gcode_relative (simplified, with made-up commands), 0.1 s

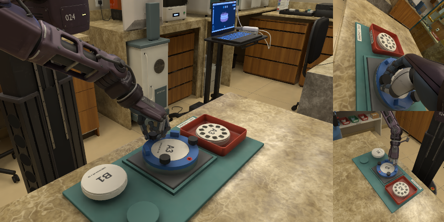R 443 -154 63, -1 -1 -100, 87 48 -2, 16, tips 12 25 104, 19 55 105, 7 53 104, -8 34 52, -17 33 48. Base. Camera 699 -678 427, -34 82 -45, 92 39 0

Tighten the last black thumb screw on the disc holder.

G91 G1 X-0.5 Y-0.6 Z0.3 A0.4 B-0.2 C-11.1 S0.0
M100 (thumb) -0.7 -4.3 5.2
M100 (index) 0.5 3.5 2.0
M100 (middle) 0.1 2.3 2.2
M100 (ring) 0.0 0.0 -1.1
M100 (little) -0.7 0.0 -1.1
